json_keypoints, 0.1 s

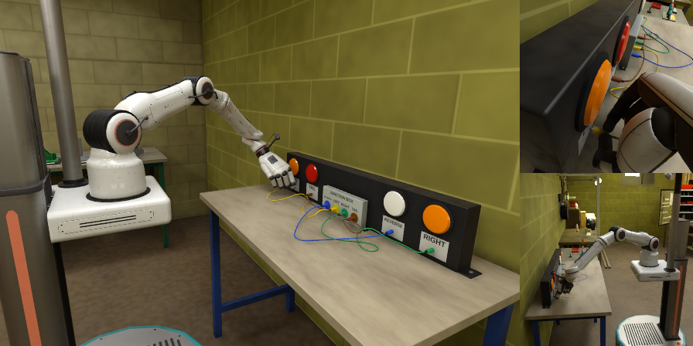R 785 239 24, 42 5 -91, 1 -100 -5, 0, tips 25 54 155, 26 79 157, 9 65 88, -15 62 79, -32 59 72. Base. Camera 23 -972 452, 44 87 -24, 89 -45 1
{"arm": {"points": [735.2, 234.0, 132.4, 785.4, 249.4, 24.1, 785.6, 229.4, 23.2], "thumb": [25.5, 53.8, 154.7], "index": [25.9, 79.0, 157.1], "middle": [9.3, 64.6, 88.5], "ring": [-14.8, 61.7, 79.1], "little": [-31.7, 59.4, 72.0]}, "base": [0.0, 0.0, 0.000]}

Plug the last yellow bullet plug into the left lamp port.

{"arm": {"points": [736.0, 234.5, 133.7, 787.5, 249.8, 25.9, 787.5, 229.8, 25.0], "thumb": [27.5, 69.8, 144.7], "index": [28.9, 64.0, 148.1], "middle": [9.3, 64.5, 87.7], "ring": [-14.4, 61.6, 79.0], "little": [-30.6, 59.8, 71.6]}, "base": [0.1, 0.0, 0.000]}
